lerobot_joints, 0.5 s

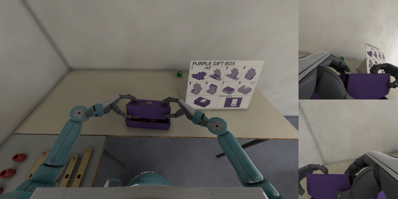R joints 3 26 -12 120 75 -40 18, 430 -74 925, 0 93 -37, 97 9 21, 47, tips 16 21 124, 21 78 126, 5 88 125. L joints 12 24 -9 109 89 -55 6, 444 86 922, -17 -91 -38, -94 26 -20, 77, tips 15 -2 125, 21 -92 126, 4 -96 125. Torso joints 283. Base. Head 0 50. Camera 154 0 1334, 64 0 -77, 0 -100 0
{"right_j1.pos": 3.4, "right_j2.pos": 26.2, "right_j3.pos": -12.4, "right_j4.pos": 119.7, "right_j5.pos": 75.4, "right_j6.pos": -39.8, "right_j7.pos": 18.5, "right_grip.pos": 49, "right_thumb_x.pos": 16.4, "right_thumb_y.pos": 21.3, "right_thumb_z.pos": 124.4, "right_index_x.pos": 20.6, "right_index_y.pos": 77.7, "right_index_z.pos": 125.6, "right_middle_x.pos": 4.6, "right_middle_y.pos": 88.2, "right_middle_z.pos": 125.1, "left_j1.pos": 11.7, "left_j2.pos": 23.8, "left_j3.pos": -8.7, "left_j4.pos": 108.6, "left_j5.pos": 89.0, "left_j6.pos": -55.0, "left_j7.pos": 5.8, "left_grip.pos": 80, "left_thumb_x.pos": 15.2, "left_thumb_y.pos": -1.9, "left_thumb_z.pos": 124.9, "left_index_x.pos": 21.1, "left_index_y.pos": -92.0, "left_index_z.pos": 125.8, "left_middle_x.pos": 3.5, "left_middle_y.pos": -95.6, "left_middle_z.pos": 125.5, "t1.pos": 283.0, "forward.pos": 0.0, "left.pos": 0.0, "turn_left.pos": 0.0, "pan.pos": 0.0, "tilt.pos": 50.0}

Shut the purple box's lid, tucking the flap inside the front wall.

{"right_j1.pos": 5.9, "right_j2.pos": 25.1, "right_j3.pos": -14.0, "right_j4.pos": 112.2, "right_j5.pos": 81.0, "right_j6.pos": -38.0, "right_j7.pos": 8.3, "right_grip.pos": 37, "right_thumb_x.pos": 14.8, "right_thumb_y.pos": 17.3, "right_thumb_z.pos": 123.7, "right_index_x.pos": 20.5, "right_index_y.pos": 78.6, "right_index_z.pos": 125.4, "right_middle_x.pos": 4.5, "right_middle_y.pos": 80.3, "right_middle_z.pos": 125.1, "left_j1.pos": 14.5, "left_j2.pos": 21.2, "left_j3.pos": -9.7, "left_j4.pos": 100.6, "left_j5.pos": 91.2, "left_j6.pos": -55.1, "left_j7.pos": -3.0, "left_grip.pos": 75, "left_thumb_x.pos": 15.3, "left_thumb_y.pos": -2.0, "left_thumb_z.pos": 124.3, "left_index_x.pos": 21.0, "left_index_y.pos": -90.8, "left_index_z.pos": 125.1, "left_middle_x.pos": 3.8, "left_middle_y.pos": -91.6, "left_middle_z.pos": 125.4, "t1.pos": 282.8, "forward.pos": -0.1, "left.pos": 0.0, "turn_left.pos": 0.0, "pan.pos": 0.2, "tilt.pos": 50.0}
